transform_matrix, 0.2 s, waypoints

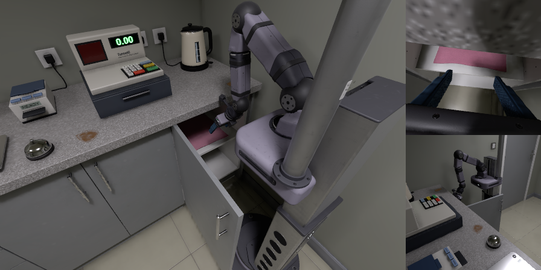R 447 -11 729, 55 -1 -84, -3 -100 0, 90. Camera -197 483 1396, 64 -39 -66, -55 -84 -4
matrix: 0.836 -0.026 0.549 0.447 -0.022 -1.000 -0.015 -0.011 0.549 0.000 -0.836 0.729; gripper: 0.090

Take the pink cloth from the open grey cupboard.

matrix: 0.757 -0.026 0.653 0.474 -0.020 -1.000 -0.017 -0.013 0.653 0.000 -0.757 0.683
